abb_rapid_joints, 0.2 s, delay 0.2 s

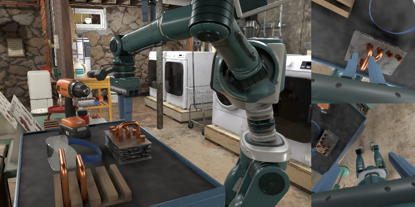R joints 154 -7 -135 46 -14 110 -141, 416 -6 445, 0 0 -100, 0 -100 0, 110. L joints -32 121 33 111 -67 78 -97, 404 336 135, 0 1 -100, 73 -68 0, 24. Torso joints 452. Base. Camera 130 1074 344, 23 -95 -21, -97 -23 -1
T_ROB_R: MoveAbsJ [153.7,-7.3,-134.9,46.0,-14.3,109.5,-141.0], vmax, fine, tool0;
T_ROB_R: g_MoveTo 110.0;
T_ROB_L: MoveAbsJ [-32.3,120.6,32.5,111.2,-67.4,78.0,-97.4], vmax, fine, tool0;
T_ROB_L: g_MoveTo 24.3;
Set_torso [451.8];
Set_base [0.0,0.0,0.0];

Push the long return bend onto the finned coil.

T_ROB_R: MoveAbsJ [153.7,-7.3,-134.9,45.9,-14.3,109.5,-141.0], vmax, fine, tool0;
T_ROB_L: MoveAbsJ [-29.0,117.3,28.1,105.0,-67.9,80.7,-88.8], vmax, fine, tool0;
Set_base [-0.2,0.0,0.0];
